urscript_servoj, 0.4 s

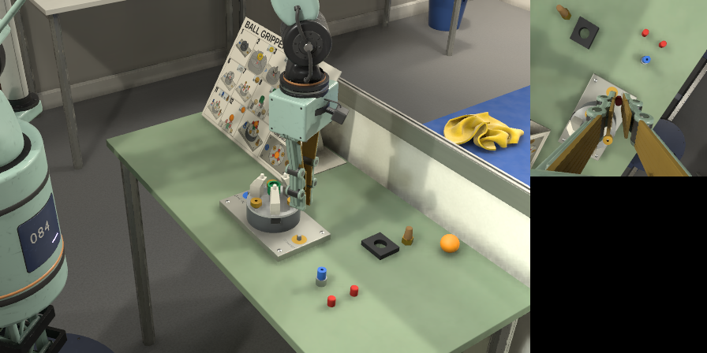R joints -18 37 125 -1 17 37, 623 186 904, 2 0 -100, -31 -95 0, 12. Torso joints 157. Base. Camera 865 -923 1693, -23 80 -55, 96 28 1
servoj([-0.3070, 0.6503, 2.1786, -0.0223, 0.2965, 0.6480])
rq_move(237)
set_torso([0.157])
set_base([0.000, 0.000, 0.0000])

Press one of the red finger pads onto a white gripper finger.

servoj([-0.4591, 0.5788, 2.2750, -0.0144, 0.2849, 0.6748])
rq_move(246)
set_base([0.000, 0.000, -0.0005])
